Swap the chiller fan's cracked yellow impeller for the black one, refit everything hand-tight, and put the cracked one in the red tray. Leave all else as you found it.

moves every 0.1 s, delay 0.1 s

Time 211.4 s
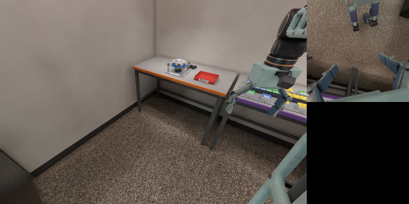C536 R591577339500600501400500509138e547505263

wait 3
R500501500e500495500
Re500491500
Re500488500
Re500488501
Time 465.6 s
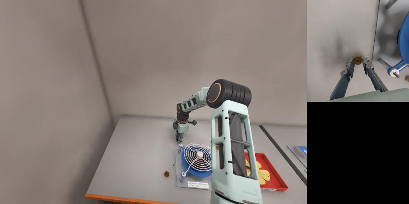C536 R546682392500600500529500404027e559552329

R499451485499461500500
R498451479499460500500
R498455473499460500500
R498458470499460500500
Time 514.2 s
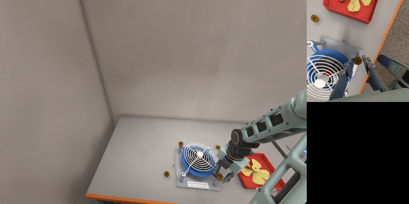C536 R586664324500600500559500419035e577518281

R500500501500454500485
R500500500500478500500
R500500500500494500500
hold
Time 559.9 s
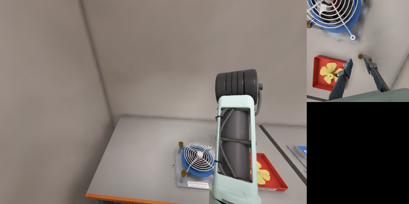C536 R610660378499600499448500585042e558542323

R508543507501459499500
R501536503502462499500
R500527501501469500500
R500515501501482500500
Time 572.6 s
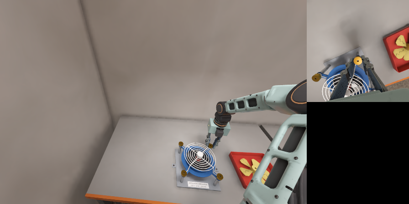C536 R589663368500600500597500474027e590537301

R501501500500558500500
R501501500500560499500
R501501500500560499500
R501501500500560499500
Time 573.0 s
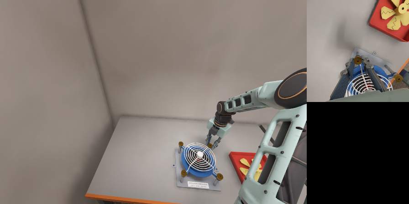C536 R589664368500600500550500414027e583534304

R501500499500560499500
R501500499500560499500
R501500500500560499500
R501500500499560499500
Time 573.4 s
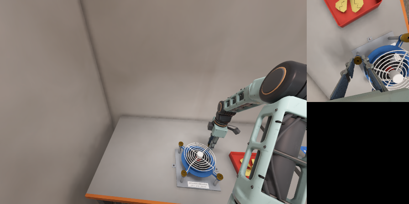C536 R589664368499600500463500407027e575532307

R501500500499560499500
R500500500499559499500
R500500500499560499500
R500500500499559499500
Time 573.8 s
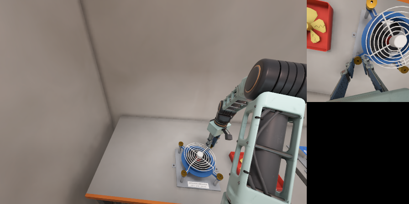C536 R589664368499600500404499471027e567531310

R500500500499559499500
R500500500500560499500e476503510
R500500500500560499500
R500500500499559499500
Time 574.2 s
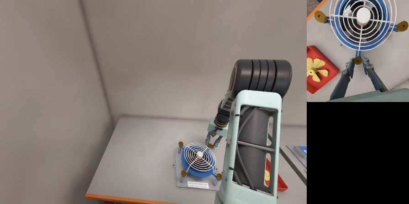C536 R589664368499600500418499557027e558532314

R500500500499559499500
R500500500499560499500
R500500500499559499500
R500500500499560499500
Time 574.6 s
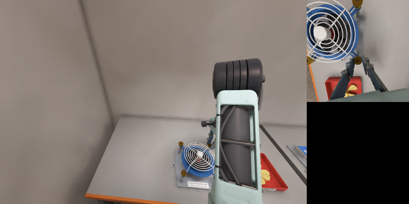C536 R589664368499600501493499600027e550533317

R500500500499560499500
R500500500499560499500
R500500500499560499500
R500500500499559499500
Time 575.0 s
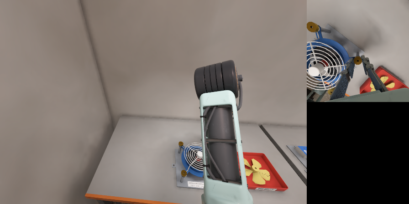C536 R589664368500600500574500567027e541537321

R500500500500559499500
R500500501500555499500
R500500501500536499500
hold
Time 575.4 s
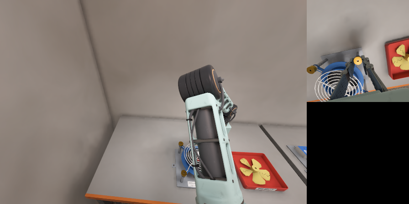C536 R589664368500600500599500488027e533542324

hold
hold
R500500501500500499510
R500500501500500499508
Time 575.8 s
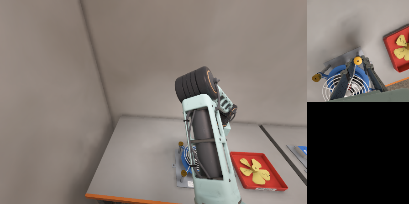C536 R589664368500600500597500476027e532543325

R500500500
hold
R501500499500486500500
R500500499499462501500
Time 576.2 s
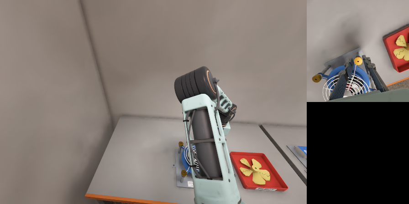C536 R589664368500600500597500476035e532543325

R500500499499446501500
R500500500500440500500
R500500500500440500500
R500500500500441501500
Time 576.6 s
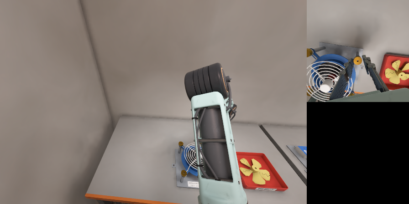C536 R589664368500600500589500545035e538538322

R500500500500440501500
R500500500500441501500
R500500500500440501500e516494493
R500500500500440500500
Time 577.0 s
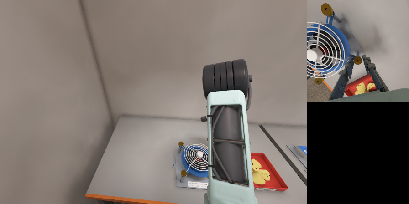C536 R589664368500600500521500598035e547534319

R500500500500441500500
R500500499499441501500
R501500500499441501500
R500500500500440501500
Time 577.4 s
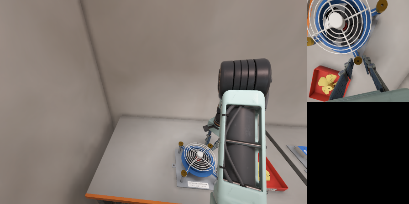C536 R589664368500600500437500577035e555532316

R500500500500440501500
R500500500500441500500
R500500500500441500500
R500500499500441501500
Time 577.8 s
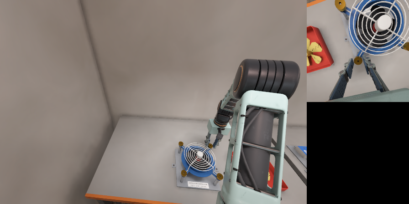C536 R589664368500600500400500499035e563531312

R500500499500440501500
R500500500500441501500
R500500500500440500500
R500500500500440500500
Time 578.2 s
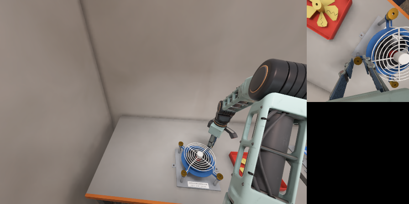C536 R589664368500600500438500421035e571531308

R500501500500441500500
R500501500500440501500
R500500500499441501500
R500500500500440500500
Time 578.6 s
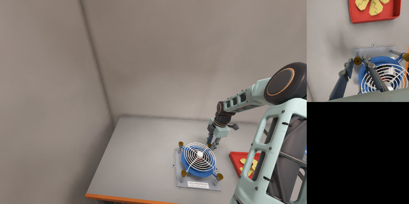C536 R589664368500600500523500403035e580533305

R500500500500440500500
R500500500500441500500
R500500500500454501485
R500500500500478501500
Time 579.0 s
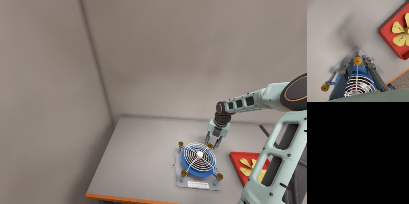C536 R589664368501600500591499458035e588536301

R500500500500495500500
hold
hold
R500500500500500500492
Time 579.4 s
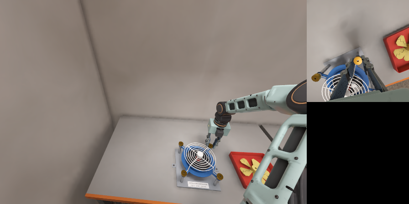C536 R589664368500600500597500477027e590537300

R500500500500513500500
R500500500500537500500
R501500500500555500500
R501500500500559499500
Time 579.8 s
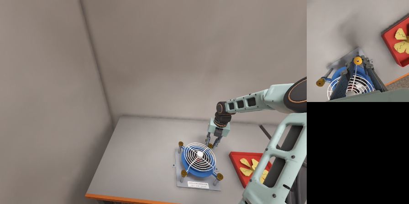C536 R589664368500600500588500453027e588536302

R501500500500560499500
R501500500500560499500
R501500500500560499500
R501500500500560499500
